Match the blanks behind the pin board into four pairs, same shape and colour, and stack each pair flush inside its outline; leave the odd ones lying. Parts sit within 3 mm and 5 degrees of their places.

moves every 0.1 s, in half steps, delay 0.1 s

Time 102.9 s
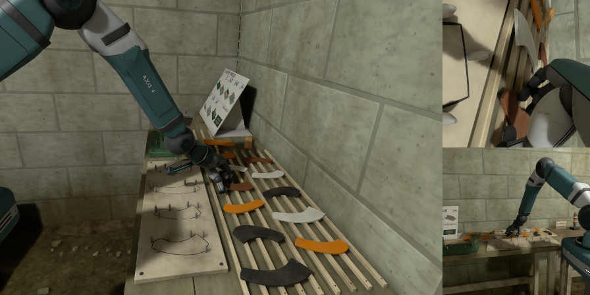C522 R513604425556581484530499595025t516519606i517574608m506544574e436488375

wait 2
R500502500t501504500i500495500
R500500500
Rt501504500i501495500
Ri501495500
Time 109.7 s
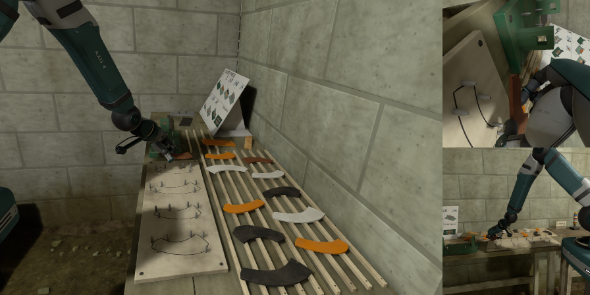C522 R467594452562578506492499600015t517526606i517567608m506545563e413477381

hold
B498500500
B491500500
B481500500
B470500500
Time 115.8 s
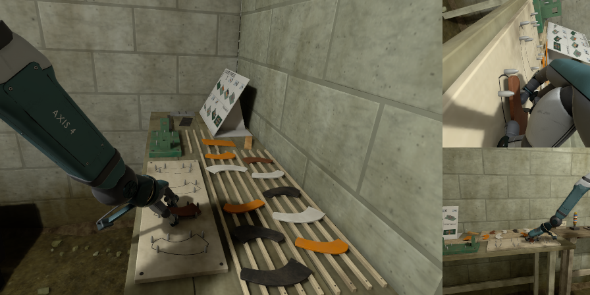C522 R480603388556581517484491598016t515526606i517568608m506545563e434492301

Rt500495500i500504499
Rt500495501
hold
Rt501497501
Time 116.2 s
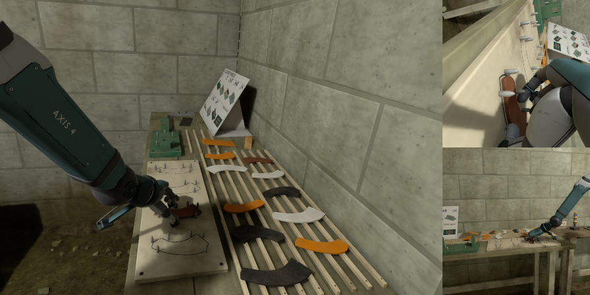C522 R480603388556581517484491598022t514522605i517572608m506545563e434492301

R500500500
R500490500
R500476500
R500462500t501500500i500501500m500499503
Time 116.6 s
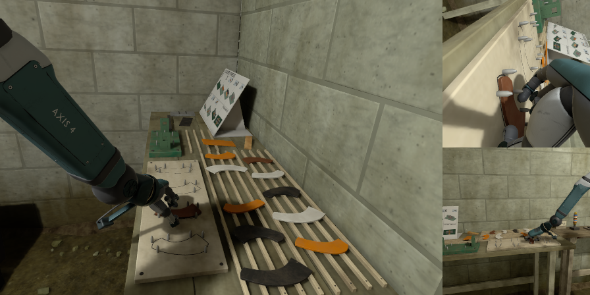C522 R480602388556581517484491598024t515520606i517572608m506545563e434492301

R499460498t501501500m500499507
R500474500m500498507
R500490500500500500500m500499507
Rm500500505
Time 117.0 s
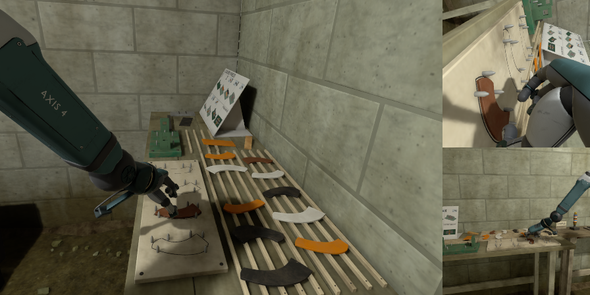C522 R479596388556581517484491598023t516521606i517573608m506543569e432488298

Rm500501504
R504500499t500498500i499501500
R520500494500504500500
R540502489500506500500
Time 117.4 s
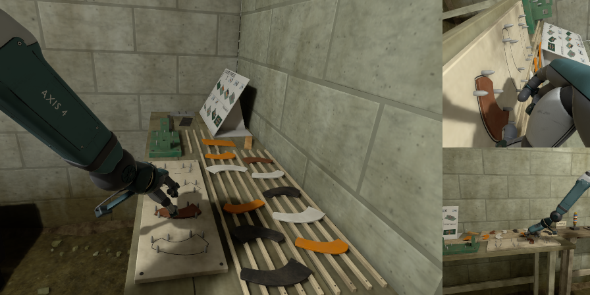C522 R480596388556581517485491598024t516520606i516574608m506544574e432488298

R564502482498510500500i500501500
R584502477498514500500
R604500469498516500500
R619502465496518501500
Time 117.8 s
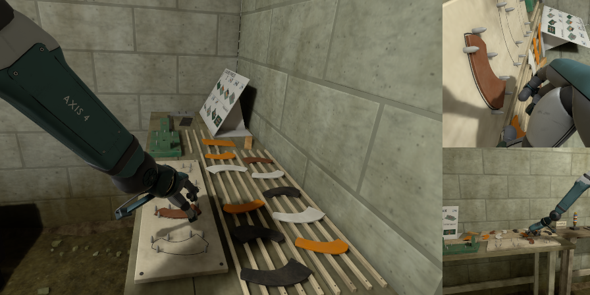C522 R494596384557581511493492599025t516519606i516575608m506544574e437489297

R626502464496518501500
R628502463496518499500
R628500463496518499500
R628500463496518501500
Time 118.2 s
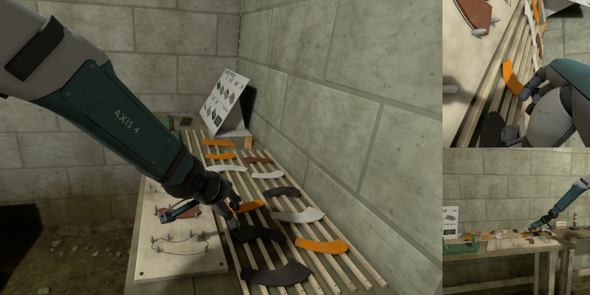C522 R520596376558582501506495600025t516519606i516575608m506544574e447495295

R626502462496518501500
R624502462498516500500
R611502467498514500500
R593502473498510500500
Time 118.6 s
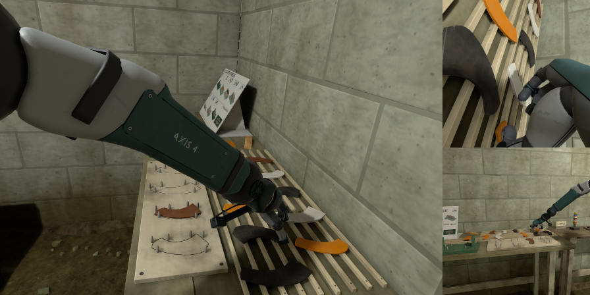C522 R546597369556582492518497598025t516519606i516575608m506544574e458504293

R571500478498508500500
R551500483498506500500
R527498492
R509500496
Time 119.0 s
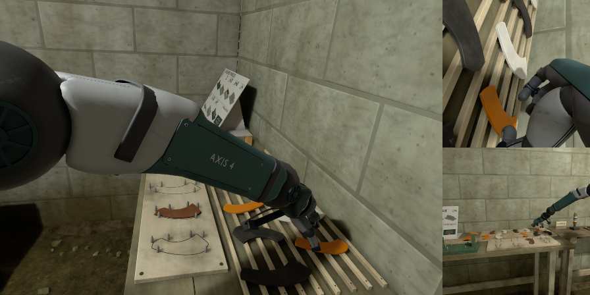C522 R559597365555582488523499597025t516519606i516575608m506544574e465513292

hold
hold
R500520500
R500538500
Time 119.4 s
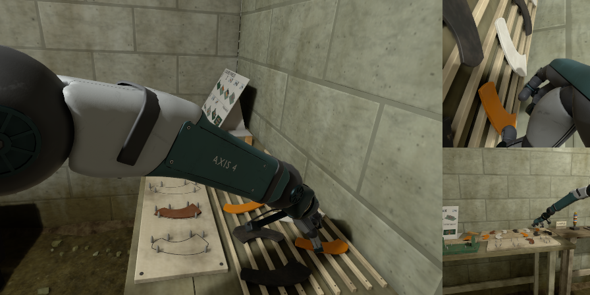C522 R560597365556582488523499597025t516519606i516575608m506544574e465514291

R500540500
R500524500
R498510500
hold
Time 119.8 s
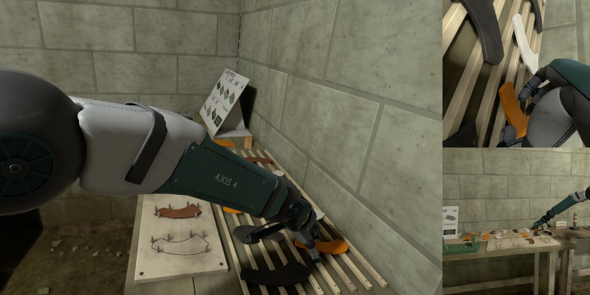C522 R560604365556582488523499597025t516519606i516575608m506544574e467518292

R500502502t501500500
hold
Rt502504500i501495500
R500500500t501504500
Ri500495500
R500498500i500495500
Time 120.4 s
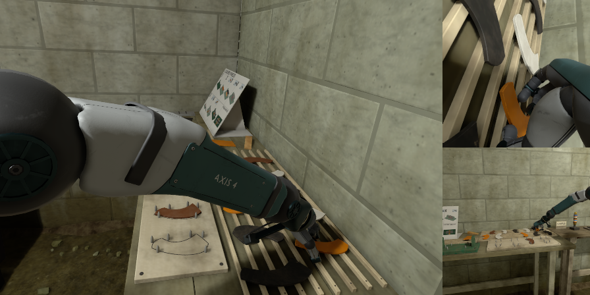C522 R560604365556582488523499597022t516521606i517572608m506544574e467518292

R500498500500502502500i500496500
R502500499501504506500t501503500
R503500497504510511500t501503500i500498500
R504500493506516516500t501504500
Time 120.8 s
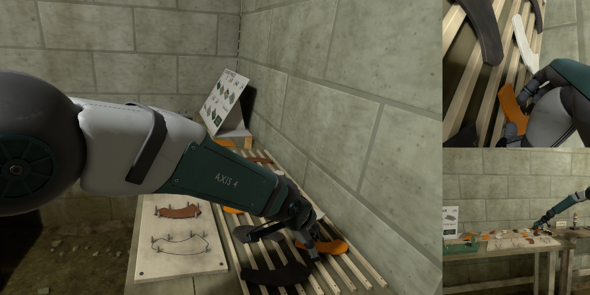C522 R560604365554583487524499597017t517524606i517567608m506544574e467519292

R507500489508520518500t500499500
R507500487509522523500t500501500i501497499m500500498
R509500488509526523500m500500497
R509500488509524521500m500500497
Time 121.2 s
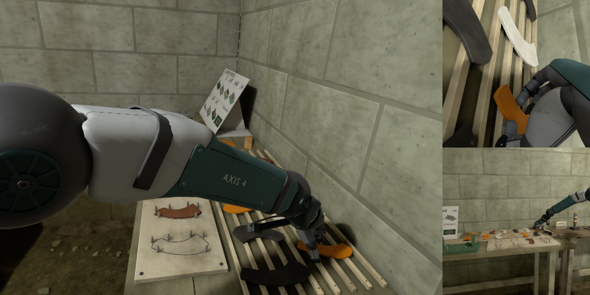C522 R560604363540590485537499593015t517525606i517566608m506544574e468521292

R507500487508522516500i500497499m500500497
R504500491507518512500m500500497
R504500493506514510500
hold
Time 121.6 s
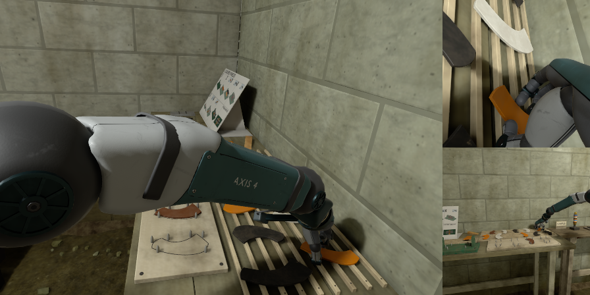C522 R561604361526595486552499586014t517526607i517566608m506544570e470523291

hold
R500500500500500500500
hold
Ri500498499
Ri500499500
R500498500t500499500i500501500
R500492500t500496501i500503500
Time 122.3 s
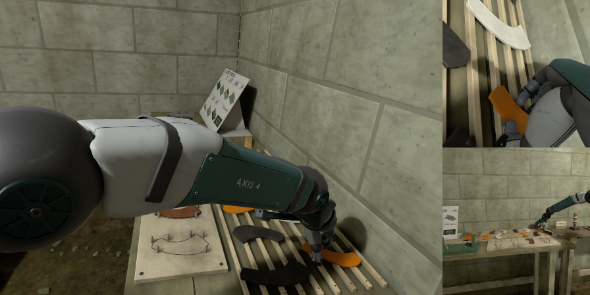C522 R561604360523596486554499584014t517526607i517566608m506544568e470524291

R502486500499498498500t499494500i499506500
R507486496496492493500i499508500m500500503
R512490493493486486500m500500504
R517496490491480479500m500500505
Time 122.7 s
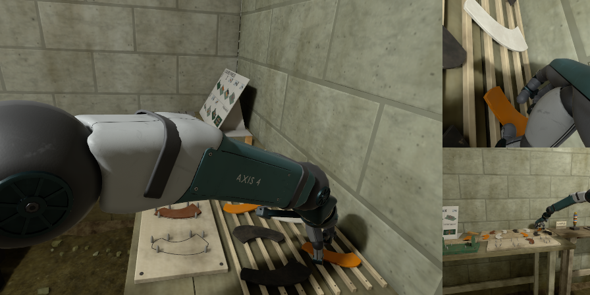C522 R562602360526595485552499585022t517521607i517571608m506544569e470523290

R519500488489478477500
R517510488489480479500
R513518491491486486500m500500501
R507520496496492493500
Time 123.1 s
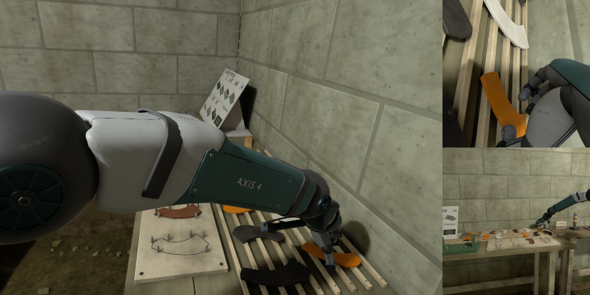C522 R566602358542589484539498592025t516520607i516575608m506544574e470521289

R504516499
hold
hold
hold
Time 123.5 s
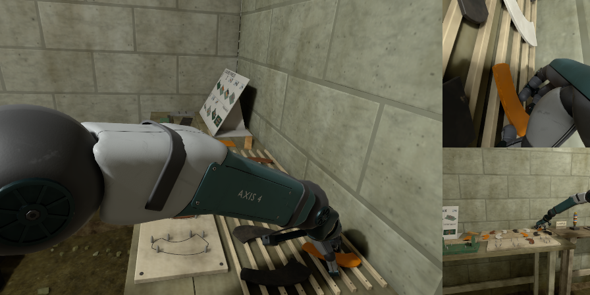C522 R567605357546587483536499593025t516520606i516575608m506544574e471523289

R498502500500500500500t501504500i501495500
hold
Ri501495500
Rt500497500i501495500
Ri500495500
